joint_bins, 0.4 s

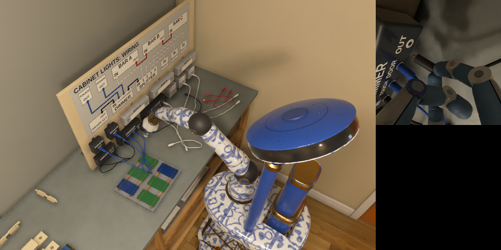R joints -18 38 -26 91 33 30 154, 681 2 47, 46 1 -89, -89 -1 -46, 13, tips 0 29 102, 7 -2 142, -7 -1 142. Torso joints 477. Base. Camera -142 755 1360, 38 -54 -76, -82 -57 0

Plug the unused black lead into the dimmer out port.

126 146 116 96 120 163 152 28 128 128 128 128 128 128 128 128 128 128 128 128 128
